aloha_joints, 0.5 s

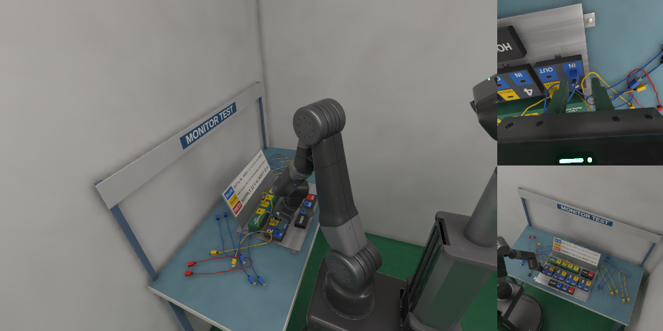R joints 30 27 116 26 25 -49, 358 -195 126, 30 4 -95, 6 100 6, 35. Torso joints 509. Base. Camera 67 501 920, 44 -73 -52, -89 -45 -13
[0.531, 0.471, 2.033, 0.462, 0.433, -0.859, 0.32, 0.509, 0.000, 0.000, 0.000]

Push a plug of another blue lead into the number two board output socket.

[0.318, 0.516, 1.863, 0.122, 0.985, -0.148, 0.32, 0.509, 0.000, 0.000, 0.000]
